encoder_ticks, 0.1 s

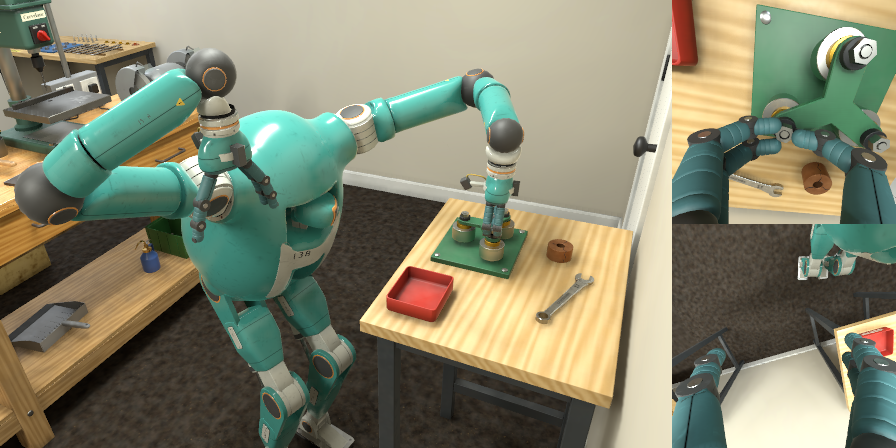R joints 171 103 -96 123 137 -115 -28, 280 -300 1161, 0 0 -100, 0 100 0, 126, tips 0 -75 146, 12 74 147, -12 74 147. L joints 114 82 -81 111 -77 87 164, 472 257 935, -1 1 -100, -34 94 1, 9, tips 0 16 129, 12 -11 131, -12 -10 130. Torso joints 401. Base. Camera 957 -748 1591, -61 62 -50, 73 68 -5
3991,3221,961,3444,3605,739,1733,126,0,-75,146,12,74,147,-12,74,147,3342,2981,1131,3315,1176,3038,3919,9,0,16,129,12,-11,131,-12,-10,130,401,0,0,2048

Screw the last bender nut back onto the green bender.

3989,3221,960,3446,3605,741,1732,126,0,-75,146,12,74,147,-12,74,147,3342,2980,1129,3317,1174,3037,3778,0,0,9,126,12,-4,127,-12,-4,127,402,0,0,2048
